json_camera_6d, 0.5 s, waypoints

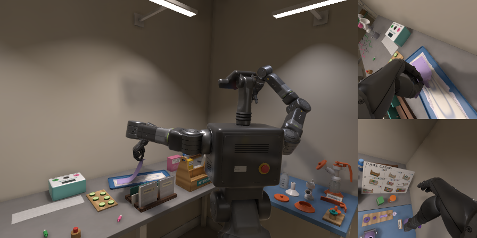R 511 -122 1349, -3 99 12, -13 -13 98, 96, tips 15 -12 123, 21 106 124, 4 106 125, -13 107 122, -28 104 102. L -263 274 1329, 15 97 20, 91 -21 35, 0, tips 16 -42 122, 23 -55 124, 6 -54 124, -10 -43 56, -22 -42 51. Base. Camera 597, 3 -99 -13
{"right": {"position": [0.511, -0.122, 1.349], "rotation": [-0.992, -0.017, -0.129, -0.126, -0.127, 0.984], "gripper": 0.096, "thumb": [0.015, -0.012, 0.123], "index": [0.021, 0.106, 0.124], "middle": [0.004, 0.106, 0.125], "ring": [-0.013, 0.107, 0.122], "little": [-0.028, 0.104, 0.102]}, "left": {"position": [-0.263, 0.274, 1.329], "rotation": [-0.378, -0.132, 0.916, 0.914, -0.211, 0.347], "gripper": 0.000, "thumb": [0.016, -0.042, 0.122], "index": [0.023, -0.055, 0.124], "middle": [0.006, -0.054, 0.124], "ring": [-0.010, -0.043, 0.056], "little": [-0.022, -0.042, 0.051]}, "base": [0.000, 0.000, 0.000]}

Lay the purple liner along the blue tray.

{"right": {"position": [0.511, -0.122, 1.349], "rotation": [-0.992, -0.017, -0.129, -0.126, -0.129, 0.984], "gripper": 0.096, "thumb": [0.015, -0.012, 0.123], "index": [0.021, 0.106, 0.124], "middle": [0.004, 0.106, 0.125], "ring": [-0.013, 0.107, 0.122], "little": [-0.028, 0.104, 0.102]}, "left": {"position": [-0.196, 0.342, 1.368], "rotation": [-0.377, -0.135, 0.916, 0.913, -0.221, 0.343], "gripper": 0.000, "thumb": [0.016, -0.045, 0.121], "index": [0.023, -0.054, 0.125], "middle": [0.006, -0.053, 0.123], "ring": [-0.010, -0.043, 0.056], "little": [-0.021, -0.041, 0.051]}, "base": [0.000, 0.001, 0.000]}
